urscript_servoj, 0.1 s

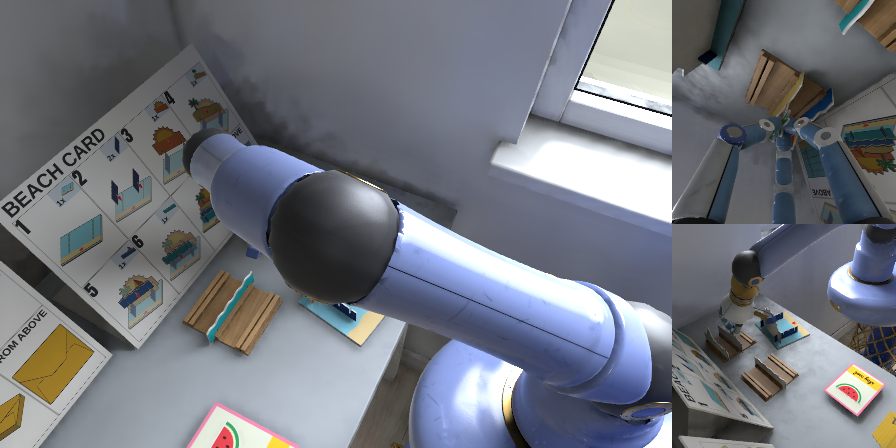R joints -47 53 -49 93 18 44 -18, 585 26 95, 14 -40 -91, 95 32 0, 3, tips 0 -12 147, 6 4 148, -8 5 147. Torso joints 542. Camera 112 352 796, 43 -43 -79, -71 -70 0
servoj([-0.8213, 0.9317, -0.8531, 1.6261, 0.3089, 0.7690, -0.3078])
rq_move(249)
set_thumb([0.000, -0.012, 0.147])
set_index([0.006, 0.004, 0.148])
set_middle([-0.008, 0.005, 0.147])
set_torso([0.542])

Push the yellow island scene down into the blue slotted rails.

rq_move(255)
set_thumb([0.000, 0.002, 0.140])
set_index([-0.007, -0.004, 0.137])
set_middle([0.006, -0.003, 0.137])
